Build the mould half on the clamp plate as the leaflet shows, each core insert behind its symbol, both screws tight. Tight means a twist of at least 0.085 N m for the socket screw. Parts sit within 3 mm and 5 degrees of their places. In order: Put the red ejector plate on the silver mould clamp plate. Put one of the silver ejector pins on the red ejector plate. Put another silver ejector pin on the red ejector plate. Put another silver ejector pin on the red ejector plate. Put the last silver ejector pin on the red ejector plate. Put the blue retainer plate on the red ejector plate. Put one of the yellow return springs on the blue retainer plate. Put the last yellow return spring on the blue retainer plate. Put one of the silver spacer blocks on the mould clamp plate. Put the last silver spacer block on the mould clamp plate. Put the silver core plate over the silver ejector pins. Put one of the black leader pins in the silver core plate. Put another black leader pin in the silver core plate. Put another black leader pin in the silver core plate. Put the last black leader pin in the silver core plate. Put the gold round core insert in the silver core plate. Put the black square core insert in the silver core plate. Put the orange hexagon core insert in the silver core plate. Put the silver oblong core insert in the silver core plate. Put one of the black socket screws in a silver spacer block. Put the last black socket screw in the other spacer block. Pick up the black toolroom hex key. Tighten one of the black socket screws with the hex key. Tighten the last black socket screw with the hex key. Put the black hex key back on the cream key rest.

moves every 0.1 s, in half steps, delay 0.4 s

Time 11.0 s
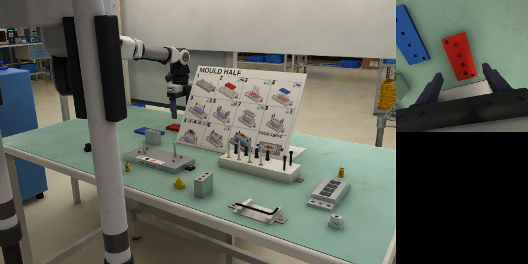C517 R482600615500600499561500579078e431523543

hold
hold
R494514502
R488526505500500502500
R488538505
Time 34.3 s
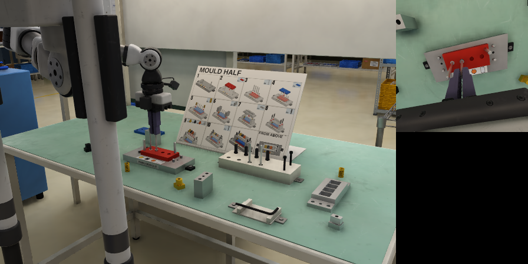C517 R464590533500600500581500441005e377511520

hold
R500502500500500500510
R500502500500500500508
hold
hold
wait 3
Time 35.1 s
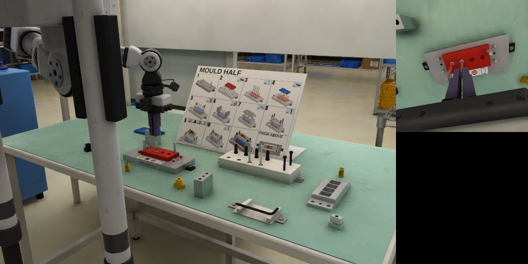C517 R464591533500600500581500441005e377511520

hold
R500482500
R500462500
R502446498
R510446493500500498509
R541454484
R575466472
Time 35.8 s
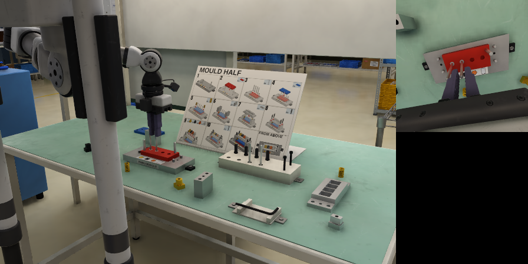C517 R464590533500600500581500441013e377511520

R604478463
R618488456
R624494453498500500500e630498567
R624500453e633502557
R624504453e635508547
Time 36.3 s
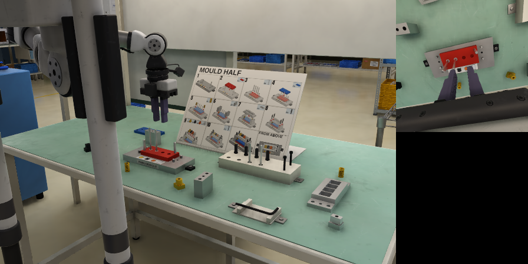C517 R474578529500600500581500441022e387503526

R624508453
R624510453
R620514454
R610520458
R594524463
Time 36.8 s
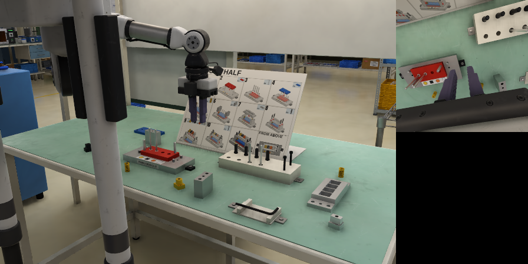C517 R504577518499600500581500441022e422504539

R567526474
R539524486
R518516495
hold
R500500500
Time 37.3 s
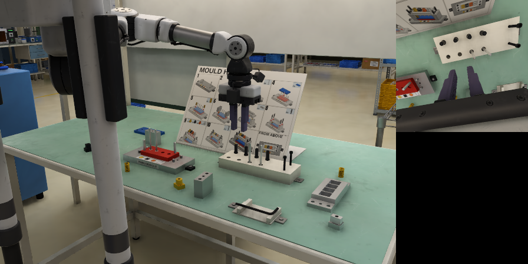C517 R530581508499600500581501441022e447506540

hold
hold
R500514502
R500528502
R500536500
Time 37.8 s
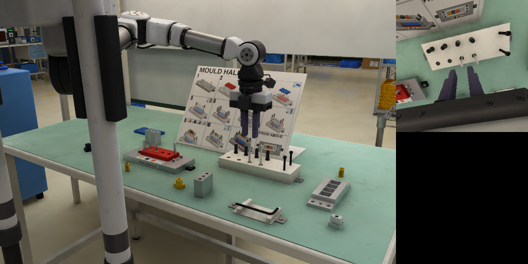C517 R535584506500600500581500441022e453508540

R500534500
R500532500
R500528500
R500516500
R500506500
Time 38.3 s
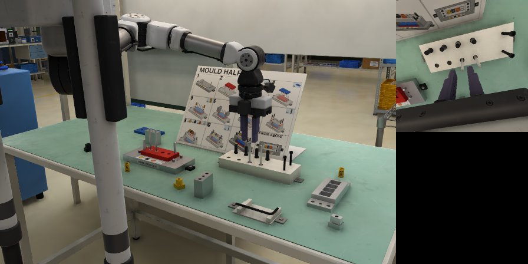C517 R535589506500600500581500441022e454511540

hold
R500500500500500500478
hold
hold
hold
hold
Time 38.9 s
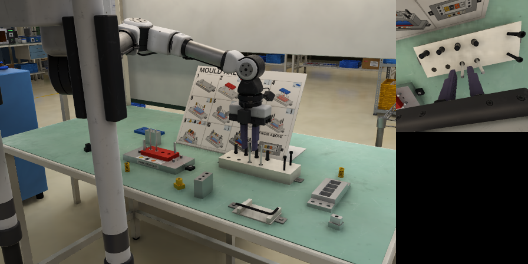C517 R535594506500600500581500441022e454513540

hold
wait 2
R500482500
R500462500
R494444502
R482438505
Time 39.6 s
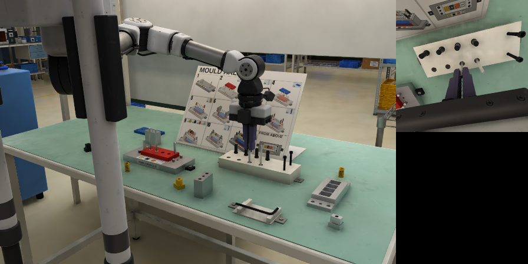C517 R535594506500600500581500441005e454513540

R451438517
R421442528
R396450537e380476500
R382456540
R374466545
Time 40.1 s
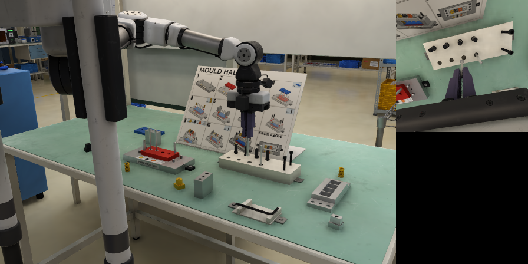C517 R531581508500600500581500441005e448506540

R372472545
R370484545
R370498545500500502500
R374520545
R384540542
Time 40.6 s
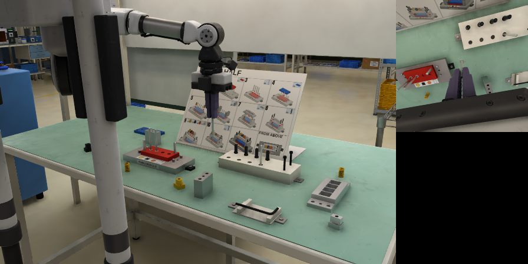C517 R502571518501600500581500442005e414501537

R411560531
R441570521
R471562512e476536491
R486546505
R496524502
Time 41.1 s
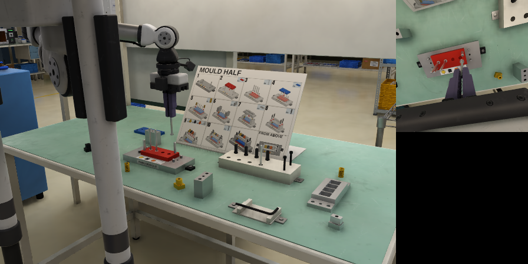C517 R473577528500600500581499442005e384505524

R500510500
hold
hold
hold
R500504500
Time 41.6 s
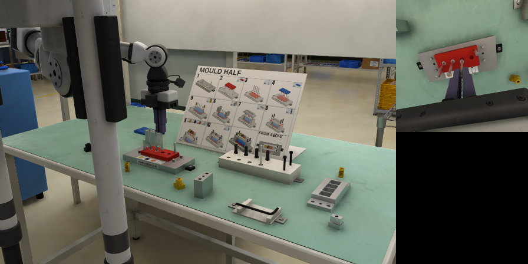C517 R469587529500600500581500441005e381511523

R500510500
R500510500
R500506500
R500506500
R500508500
R500508502
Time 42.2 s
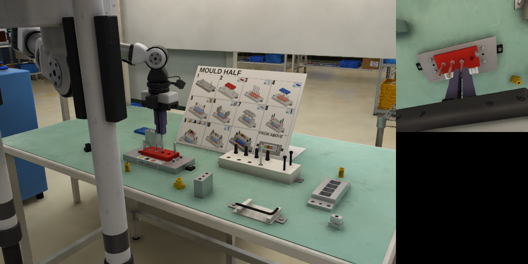C517 R469589529500600500581500441005e381512523

R500508500
hold
R500502500
hold
hold
